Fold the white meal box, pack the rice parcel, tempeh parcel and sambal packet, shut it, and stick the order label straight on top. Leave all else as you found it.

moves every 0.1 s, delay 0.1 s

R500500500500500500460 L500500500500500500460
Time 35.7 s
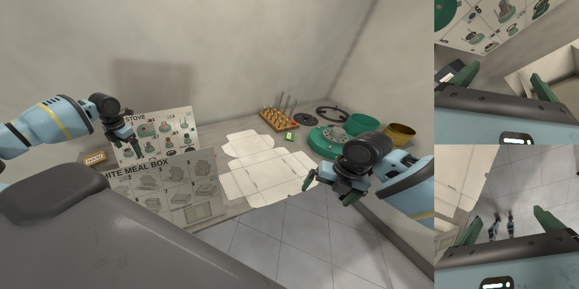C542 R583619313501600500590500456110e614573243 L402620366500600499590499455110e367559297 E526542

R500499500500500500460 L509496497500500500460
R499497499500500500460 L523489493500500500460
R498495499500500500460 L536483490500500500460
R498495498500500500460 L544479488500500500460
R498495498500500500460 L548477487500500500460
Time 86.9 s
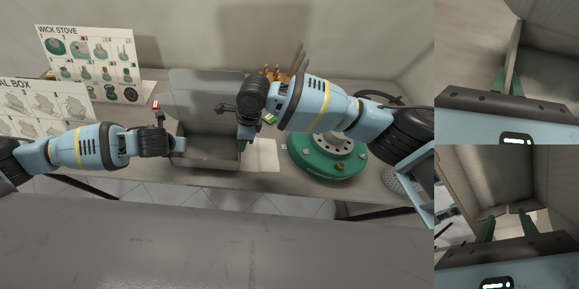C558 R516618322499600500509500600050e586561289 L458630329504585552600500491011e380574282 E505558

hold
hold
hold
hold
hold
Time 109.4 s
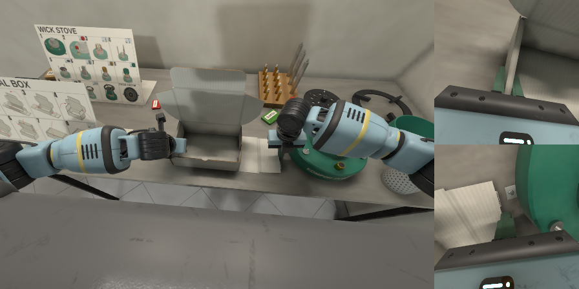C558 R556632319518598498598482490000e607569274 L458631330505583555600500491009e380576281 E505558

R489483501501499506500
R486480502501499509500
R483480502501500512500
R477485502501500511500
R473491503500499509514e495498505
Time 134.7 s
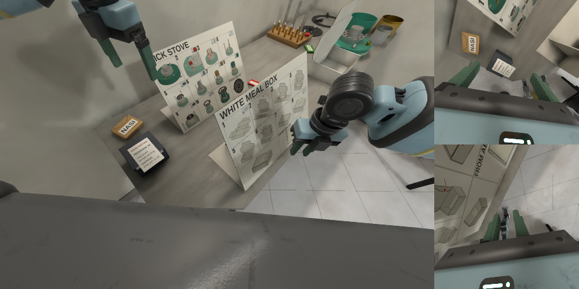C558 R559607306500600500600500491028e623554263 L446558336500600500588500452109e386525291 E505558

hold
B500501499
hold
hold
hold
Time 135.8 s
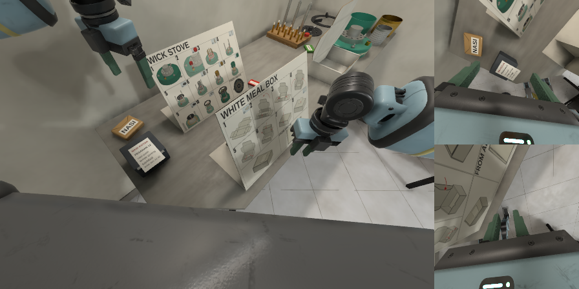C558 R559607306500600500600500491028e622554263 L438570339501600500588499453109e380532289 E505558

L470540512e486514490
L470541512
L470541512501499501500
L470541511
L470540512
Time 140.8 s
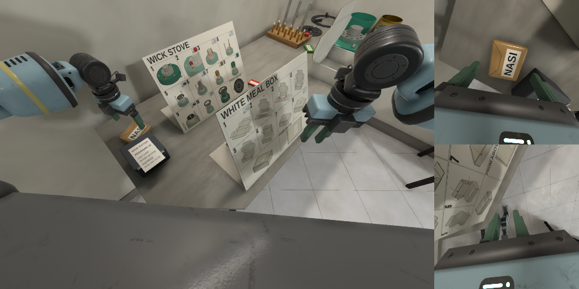C558 R559588306500600500600500491028e622547264 L412619345500600499592500462109e371550280 E505558

hold
L500499500
hold
L500502501500500500496
L501511501
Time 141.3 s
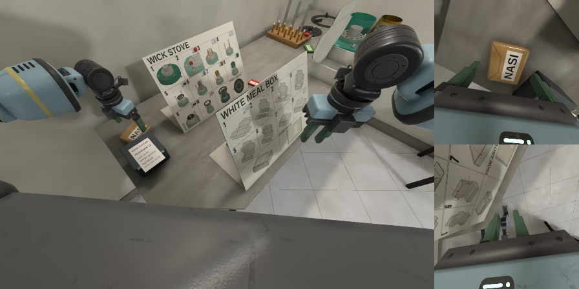C558 R559588306500600500600500491028e622547265 L411622345500600500592500461109e371551281 E505558

L502520501500499500496
L501524501
L500522500500500500496
L500517500
L500512500500500500495
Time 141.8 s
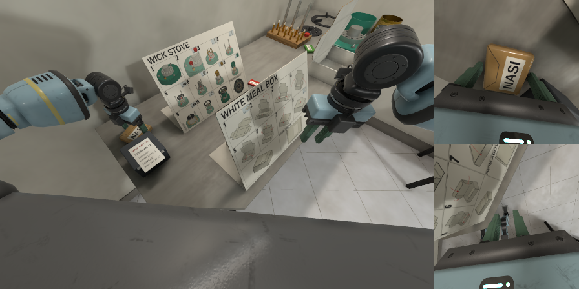C558 R559588306500600500600500491028e622547265 L412633345500600500592500462097e373556282 E505558

L500506500
L500502500
L500500500
L500500500500500500496
hold
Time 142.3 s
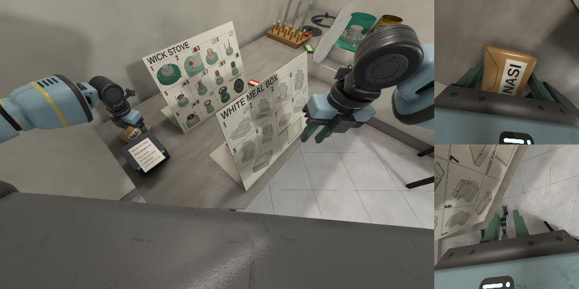C558 R559588306500600500600500491028e622547265 L412634346500600500593500462090e373557282 E505558

L500500500500500500496
hold
L500497500500500500496
L500484500
L500467500
L500453500500498500500e494479498
L501447499500497500500e494477498
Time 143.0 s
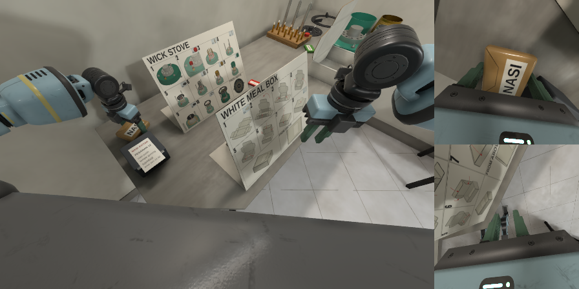C558 R559588306500600500600500491028e622547265 L412623345500600500593500463090e371552281 E505558

L503445498500496500500e495478498
L506447495499495500500
L513449489499495500500
L521456482500495500500
L529463475500495500500
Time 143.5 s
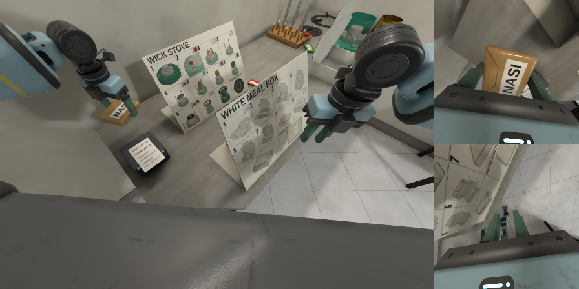C558 R559588306500600500600500491028e622546264 L417595341500600500596500471090e369542279 E505558

L533468471500495500500
L536470470499495499500e504487504
L536470470499495499500e508485507
L536471470499496500500e510486509
L536471469500496500500e510486509
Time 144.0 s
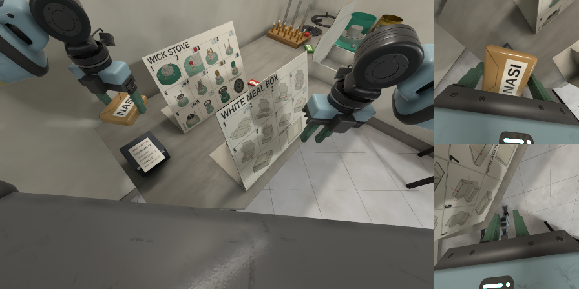C558 R559588306500600500600500491028e622547265 L435579325500600500598500480090e372535282 E505558

L536471469500495499500e512485510
L535470470499495499500e516482512
L535470470499495500500
L534472471499496500500
L529476475500496499500
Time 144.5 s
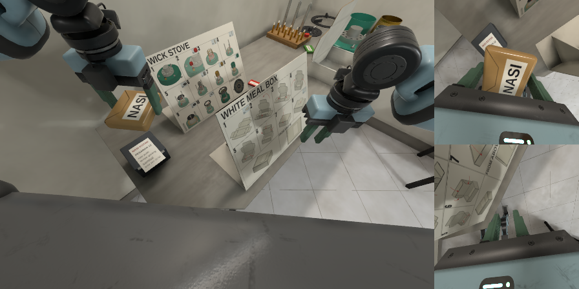C558 R559589306500600500600499491028e622547265 L453564308499600500599501489090e381526288 E505558

L522482481
L511490490500499500500
L504497497499499500500
hold
hold
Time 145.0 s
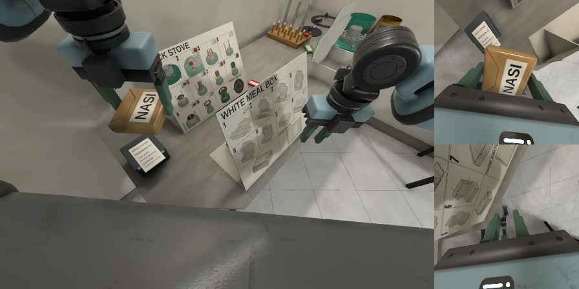C558 R559589306500600500600500491028e622547265 L459559303500600500600500492090e385523291 E505558

hold
hold
hold
R501499500
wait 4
B500499500
B501498501
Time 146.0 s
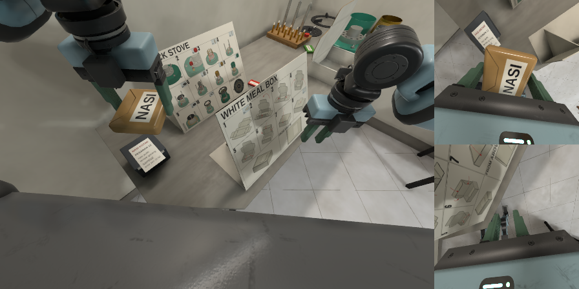C558 R559588306500600500600499491028e622547264 L459559303500600500600500492090e385523291 E505558

B501497501
R500501500 L500499500 B501496502
B502495502
B502494503
B502494503
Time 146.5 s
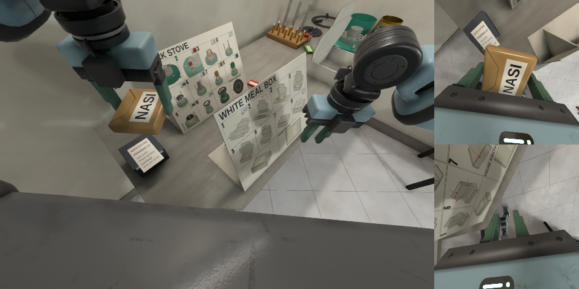C558 R559589306500600500600499491028e622547264 L459559303500600500600500492090e385523291 E505558

B502493503
B503492503
B503491503
B503491504
B503491504
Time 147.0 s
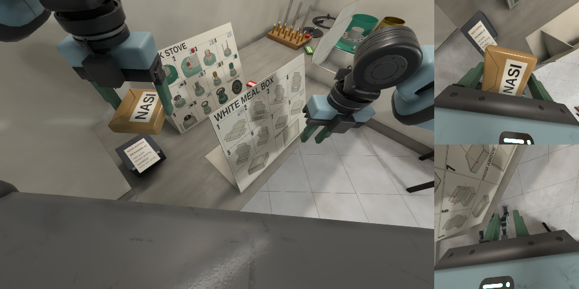C558 R559589306500600500600500491028e622547264 L459559303500600500600500492090e385523290 E505558

B503490504
B503490504
B504490505
B504490505
B504490504
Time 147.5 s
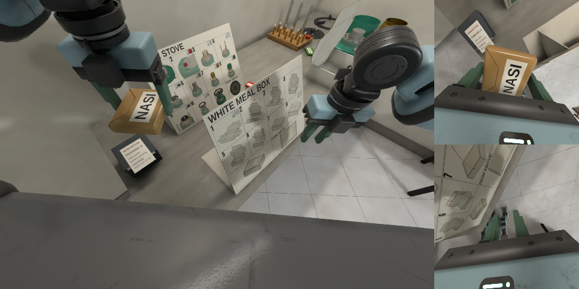C558 R559589306500600500600500491028e621547264 L459559303500600500600500492090e385523291 E505558

B503490504
B503490504
B503490504
B503491504
B503491504
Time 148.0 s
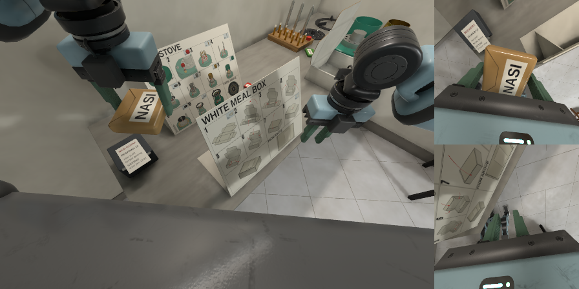C558 R559589306500600500600500491028e622547264 L459559303500600500600500492090e385523290 E505558

B503492503
B503493503
B502494503
B502494503
B501495502
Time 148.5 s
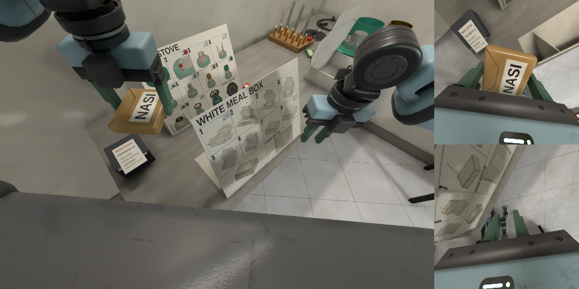C558 R559589306500600500600500491028e622547264 L459559303500600500600500492090e385523290 E505558

B501496501
B501497501
hold
B500499501
hold
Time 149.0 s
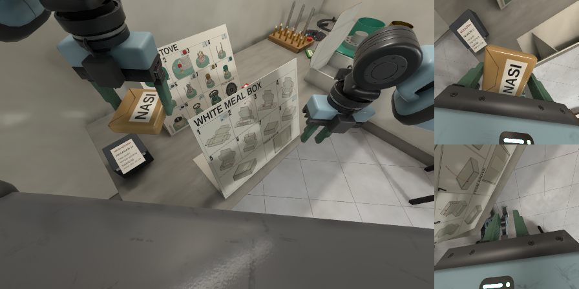C558 R559589306500600500600500491028e622547264 L459559303500600500600500492090e385523290 E505558

hold
hold
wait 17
B500497502
B499491505
B498485508
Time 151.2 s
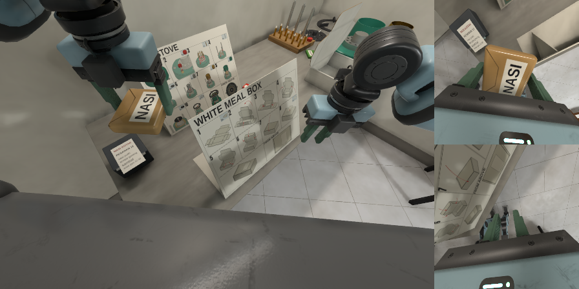C558 R559589306501600500600499491028e623547265 L459559303500600500600500492090e386523290 E505558

B498480511
B498475514
B498471517
B497468518
B497466519
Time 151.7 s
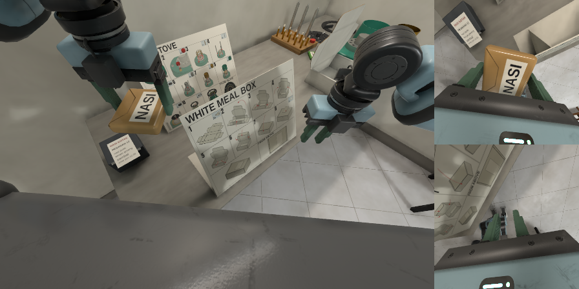C558 R559589306501600500600499491028e624547265 L459559303500600500600500492090e386523289 E505558

B497464521
B497464521
B497464521
B497466520
B497468519
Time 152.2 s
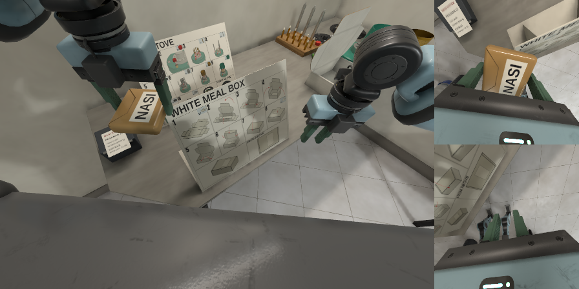C558 R559589306500600500600500491028e623547265 L459559303500600500600500492090e386523289 E505558

B497471517
B497474514
B498479512
B499485509
B499490506
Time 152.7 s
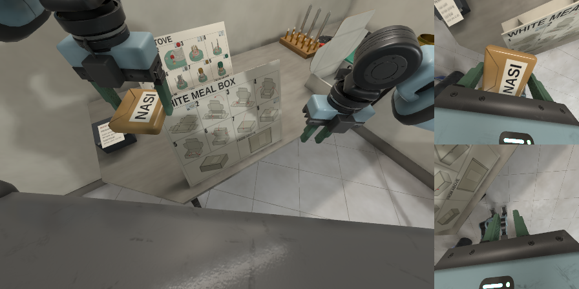C558 R559589306500600500600500491028e622547265 L459559303500600500600500492090e385523290 E505558

hold
B500499501
B501499500
B501496501
B502494502
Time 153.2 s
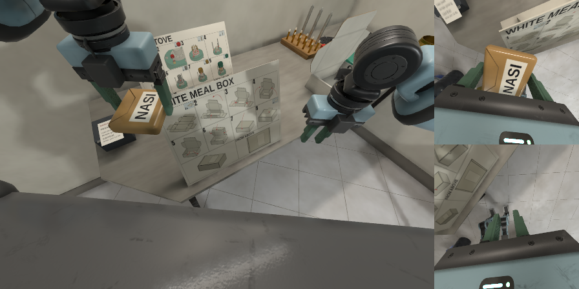C558 R559589306501600500600499491028e623547265 L459559303500600500600500492090e386523290 E505558

B502493503
B503492503
B504490503
B504488504
B504487505
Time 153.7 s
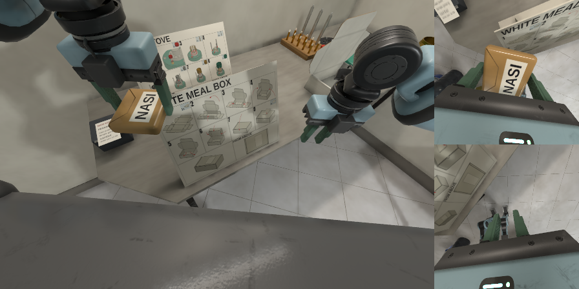C558 R559589306501600500600499491028e623547265 L459559303500600500600500492090e386523290 E505558

B505486505
B506484506
B507483506
B507481507
B507480507
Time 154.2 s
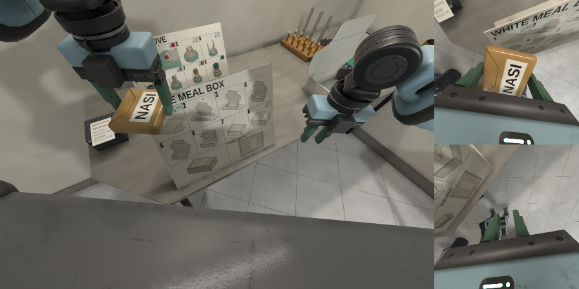C558 R559589306501600500600499491028e622547264 L459559303500600500600500492090e385523291 E505558

B507479508
B508478508
B509476509
B510475509
B510473510
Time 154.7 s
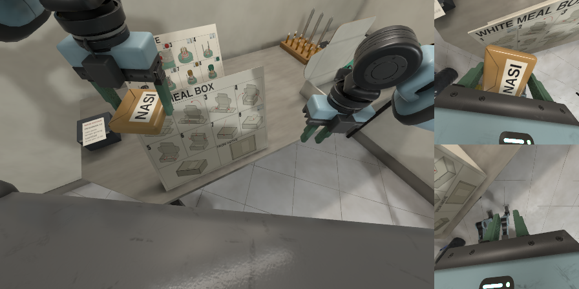C558 R559589306501600500600499491028e622547264 L459559303500600500600500492090e385523291 E505558

B510472510
B510471511
B511471511
B511469511
B512468511
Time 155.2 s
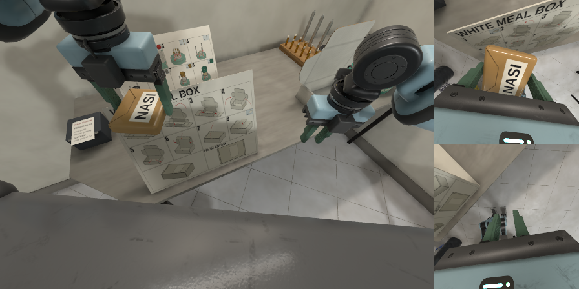C558 R559589306500600500600500491028e622547265 L459559303500600500600500492090e385523291 E505558

B512467512
B512467513
B513465513
B513464513
B514463513
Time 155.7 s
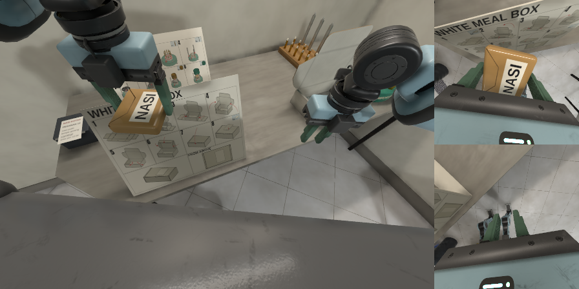C558 R559588306501600500600499491028e624547266 L459559303500600500600500492090e387523291 E505558

B514463513
B514462514
B514462515
B514461515
B515461514
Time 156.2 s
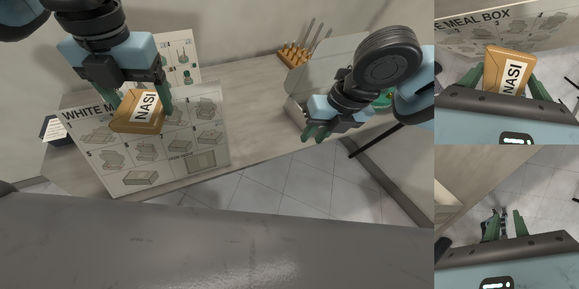C558 R559589306500600500600499491028e622547264 L459559303500600500600500492090e385523291 E505558

B515460514
B515459515
B515459515
B515459515
B515459515
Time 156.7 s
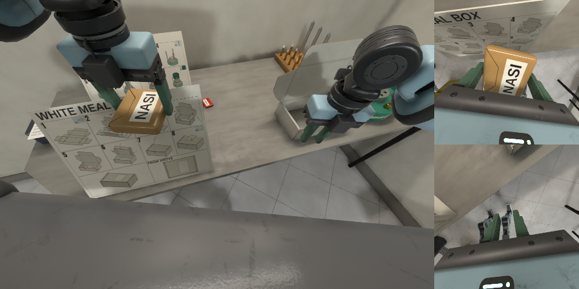C558 R559589306500600500600500491028e624547266 L459559303500600500600500492090e387523291 E505558

B516459515
B516459515
B515458515
B515458516
B515458515
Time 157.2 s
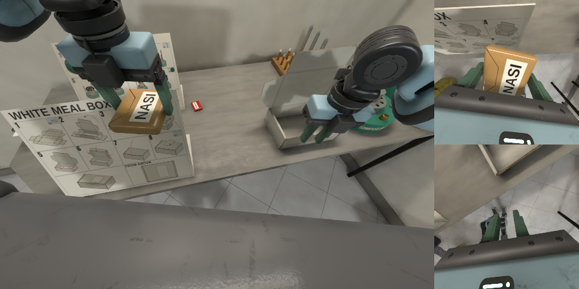C558 R559589306501600500600499491028e624547266 L459559303500600500600500492090e387523290 E505558

B516459515
B516459515
B515459515
B515459515
B515459515
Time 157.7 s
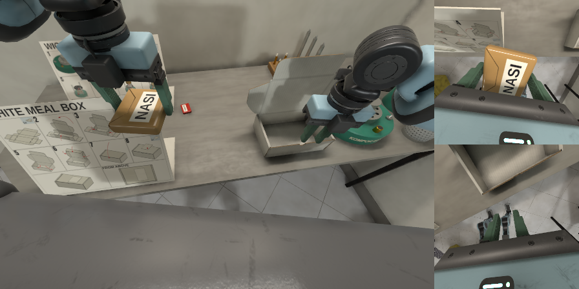C558 R559589306501600500600499491028e622547264 L459559303500600500600500492090e385523290 E505558

B515460515
B515461515
B515461514
B514461514
B514462514
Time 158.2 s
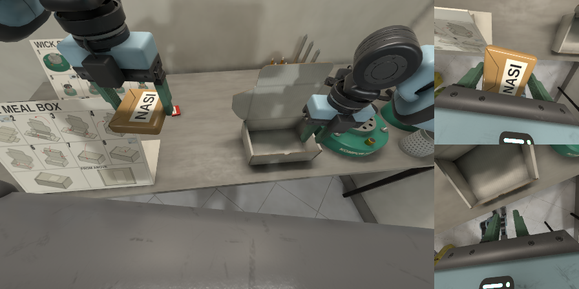C558 R559589306501600500600499491028e622547264 L459559303500600500600500492090e385523290 E505558

B514463514
B513463513
B513464513
B513465513
B513466513
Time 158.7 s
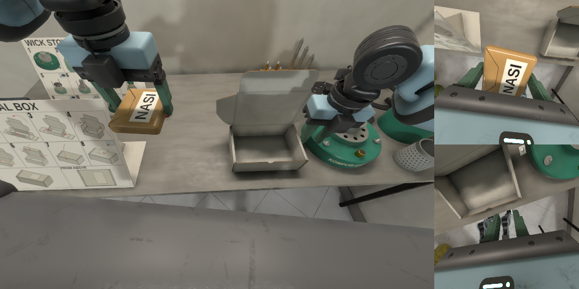C558 R559589306500600500600499491028e622547264 L459559303500600500600500492090e385523290 E505558

B512467512
B511468511
B511469511
B511470511
B511471511
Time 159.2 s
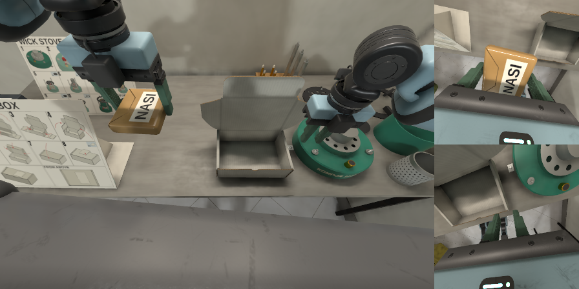C558 R559589306500600500600500491028e622547265 L459559303500600500600500492090e385523291 E505558

B511472511
B510473510
B509474509
B509476508
B508477508
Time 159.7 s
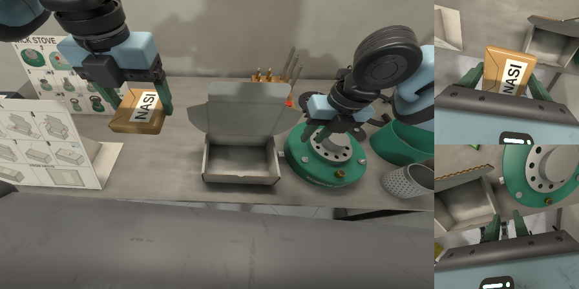C558 R559589306500600500600500491028e623547265 L459559303500600500600500492090e386523291 E505558

B508479508
B507480508
B507481507
B506482506
B506484506
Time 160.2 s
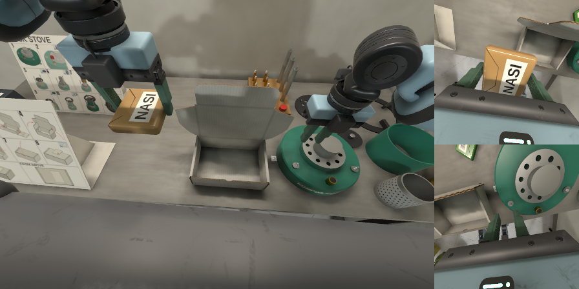C558 R559589306500600500600500491028e623547265 L459559303500600500600500492090e386523291 E505558

B505486505
B505487505
B504488504
B504490504
B503492503
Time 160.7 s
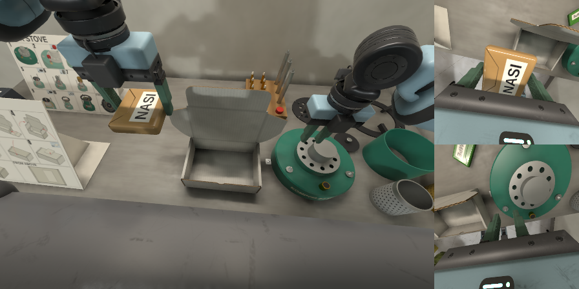C558 R559589306500600500600500491028e622547265 L459559303500600500600500492090e385523290 E505558

B502493503
B502495502
B502496501
hold
hold
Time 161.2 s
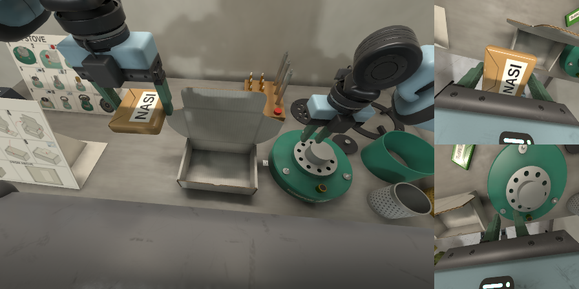C558 R559589306500600500600500491028e622547264 L459559303500600500600500492090e385523291 E505558

hold
L501501499
L507513500
L514526500
L520537500500501500500
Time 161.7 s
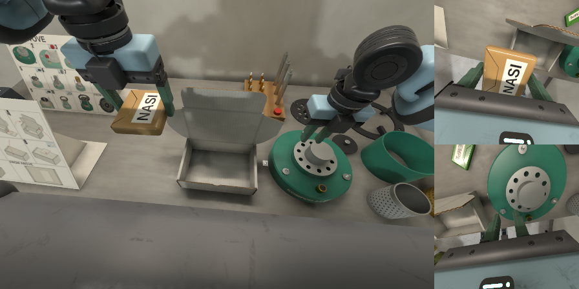C558 R559589306500600500600500491028e622547265 L461563303500600500600500492090e387525293 E505558

L522541500
L523544500500501500500
L524545500500501500500e520519513
L524545500e521519512
L524544500500501499500e522521511
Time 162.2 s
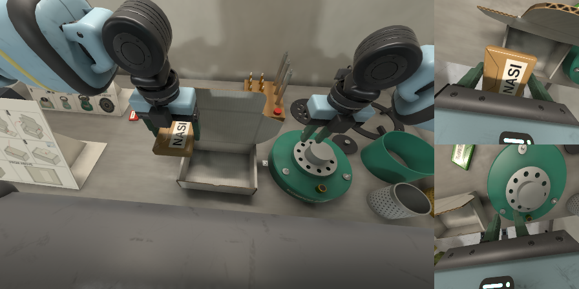C558 R559589306501600500600499491028e622547264 L472584303499600500600501490090e395534298 E505558

L523544500
L522540500501501500500
L519534500501501500500
L514526500
L507514500
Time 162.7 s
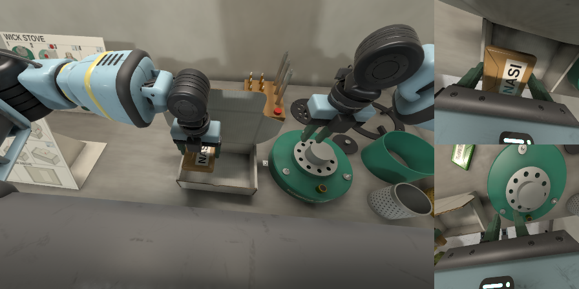C558 R559588306500600500600500491028e622547264 L485607303500600500599500488090e408547303 E505558

L502504500
hold
hold
R502502507500494501540 L500513501500500500505
R504504515501488502540 L500528501
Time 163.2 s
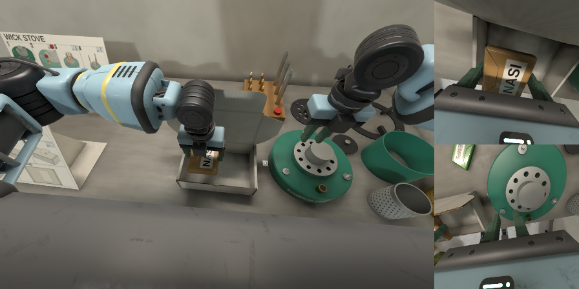C558 R559588306500600500600500492028e622547264 L486610303500600500599500488090e408548304 E505558

R506506521502484502540 L500538501e503518498
R507507524502482502533 L500539502500499500500e504518498
R507507525502481502500 L500534502e503517498
R506508524502481503500 L499526501e502515498
R506506524502481503500 L499518501e502509498
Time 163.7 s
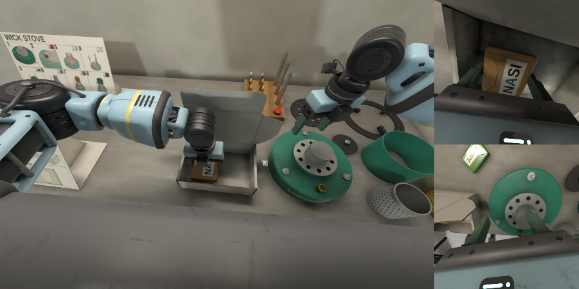C558 R562592319495600501596504527074e620549266 L486630304500600500599500489090e410558303 E505558

R507507525502481502500 L500514500500500500515
R507507525502481502500 L500507500
R507507524502481503500
R507506525502481503500
R506506524502481502500 L500497500
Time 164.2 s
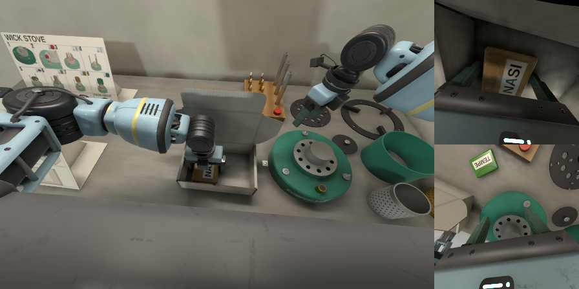C558 R566596331490600501583507556074e618550269 L486634304500600500599500489105e410561302 E505558

R504507523502481502500 L500484499
R502507521502481502500 L500469498
R498507518502481502500 L500457497
R494507514502481502500e489500510 L499452497500499500460e495473503
R489507511502481502500e489500510 L490453498499500498460e482473498
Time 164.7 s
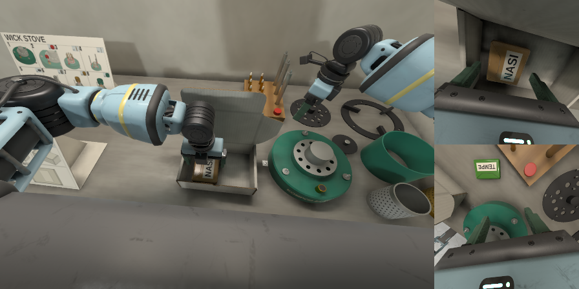C558 R566600343486599499557509581074e611552275 L486620303500600500599500490103e409555303 E505558

R485507508502481502500 L478461499499500495464
R479507504502481502500 L464475500499500492500
R476507502502481503500 L454486502499500490500
R475507501502481503500 L450492502498500488500
R474508500501481502500 L450492503499500488500
